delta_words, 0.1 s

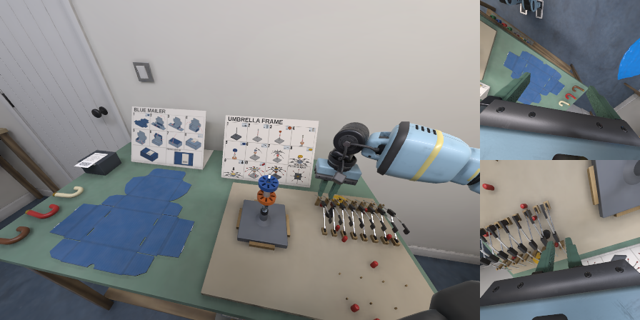R 290 408 372, -1 100 -1, -96 -1 29, 22. L -513 66 77, 0 100 0, -98 0 -21, 110. Base. Head -12 36. Camera 1357, 0 59 81, 100 0 0

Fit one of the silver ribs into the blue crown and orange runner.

R right 5 down 17 away 4 ccw 7 L right 0
